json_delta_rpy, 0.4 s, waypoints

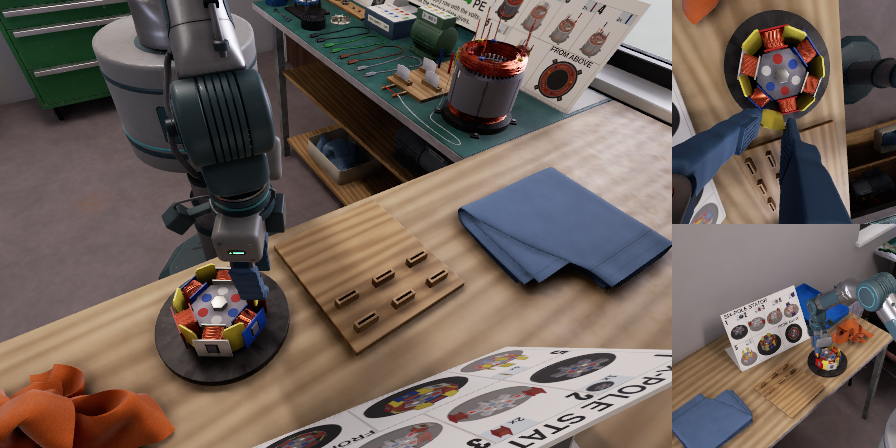R 637 37 921, -11 4 -99, -94 33 12, 29. Camera 994 8 1358, -65 26 -71, 34 94 3

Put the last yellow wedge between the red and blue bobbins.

{"arm": {"position": {"x": 0.5, "y": 1.9, "z": -5.6}, "rotation": {"roll": 0.3, "pitch": -0.6, "yaw": 0.5}, "grip": 0.25}}
